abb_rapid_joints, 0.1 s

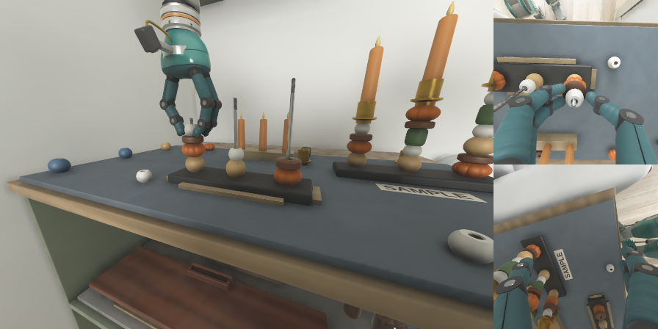R joints 146 123 -93 134 -67 103 80, 317 -377 173, 1 -1 -100, -80 60 -1, 126, tips 0 -74 146, 12 74 147, -12 74 147. L joints 141 54 -102 98 -65 76 130, 509 77 116, 0 0 -100, 44 90 0, 30, tips 0 24 146, 12 -23 146, -12 -23 147. Torso joints 363. Base. Head -4 16. Camera 186 -6 132, 96 -7 -27, -7 -100 0
T_ROB_R: MoveAbsJ [146.1,122.5,-93.4,133.7,-66.6,102.7,79.5], vmax, fine, tool0;
T_ROB_R: g_MoveTo 126.1;
T_ROB_R: Set_thumb [0.0,-74.4,145.9];
T_ROB_R: Set_index [11.5,74.1,146.6];
T_ROB_R: Set_middle [-11.5,73.8,146.7];
T_ROB_L: MoveAbsJ [141.1,54.0,-102.0,97.5,-65.0,76.4,130.2], vmax, fine, tool0;
T_ROB_L: g_MoveTo 29.9;
T_ROB_L: Set_thumb [0.0,23.8,145.5];
T_ROB_L: Set_index [11.5,-23.3,146.3];
T_ROB_L: Set_middle [-11.5,-23.0,146.6];
Set_torso [363.0];
Set_base [0.0,0.0,0.0];
Set_head [-4.0,15.6];

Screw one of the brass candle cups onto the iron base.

T_ROB_R: MoveAbsJ [146.0,122.5,-93.4,133.4,-66.7,102.7,79.3], vmax, fine, tool0;
T_ROB_R: Set_thumb [0.0,-70.4,145.9];
T_ROB_R: Set_index [11.5,70.1,146.6];
T_ROB_R: Set_middle [-11.5,69.8,146.7];
T_ROB_L: MoveAbsJ [141.2,54.0,-101.9,97.5,-64.9,76.5,130.2], vmax, fine, tool0;
T_ROB_L: g_MoveTo 29.7;
T_ROB_L: Set_thumb [0.0,23.3,145.8];
T_ROB_L: Set_index [11.5,-22.5,146.5];
T_ROB_L: Set_middle [-11.5,-22.6,146.8];
Set_base [0.0,0.3,0.0];
